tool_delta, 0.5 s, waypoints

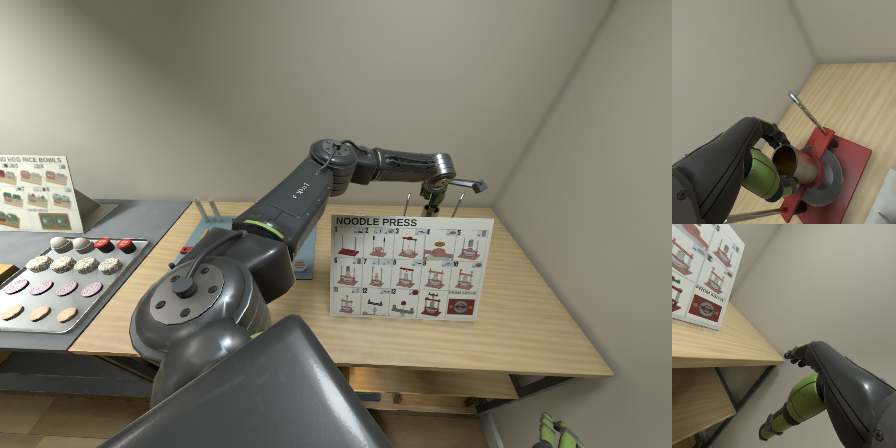R 353 576 26, 46 81 36, 64 -58 50, 96, tips 15 -12 123, 21 106 124, 4 106 125, -13 107 122, -28 104 102. L 319 475 584, -1 100 0, -49 0 -87, 44, tips 14 -16 124, 24 -76 125, 6 -75 125, -10 -43 56, -22 -42 51. Base. Head 51 43. Camera 647, 0 68 74, 100 0 0

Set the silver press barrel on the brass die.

R500500500500500500500t500500500i500500500r500500500 L500499503500500499486t501474494i498513498m500514495r500500500l500500500 B500500500 E499500
